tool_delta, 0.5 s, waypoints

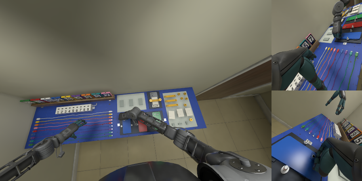R -110 902 65, -1 100 -1, -99 -1 -10, 0, tips 18 36 105, 19 57 106, 6 44 74, -10 40 66. L -423 753 -28, 0 100 0, -44 0 -90, 96, tips 15 12 123, 21 -106 124, 4 -106 125, -13 -107 122. Base. Head -9 69. Camera 908, 0 93 36, 100 0 0

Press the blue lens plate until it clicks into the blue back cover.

R501498513501500500513t498486502i497517502m500500500r500499500 L500500500 B500500500 E499500
